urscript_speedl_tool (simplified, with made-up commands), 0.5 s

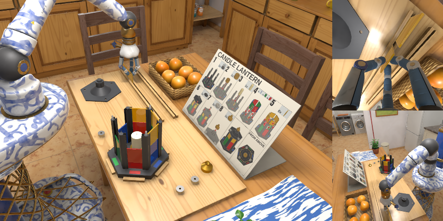R -152 695 1195, 0 100 -1, 89 1 45, 12, tips 0 -14 146, 12 7 146, -12 7 147. Base. Camera 763, 2 61 79, 100 -3 0

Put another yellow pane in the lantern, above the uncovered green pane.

speedl(in_tool([0.000, 0.000, 0.003, 0.00, 0.00, 0.00]), a=5)
rq_move(248)
set_thumb([0.000, -0.001, 0.001])
set_index([-0.014, -0.009, 0.001])
set_middle([0.002, 0.001, 0.001])
set_base([0.000, 0.000, 0.000])
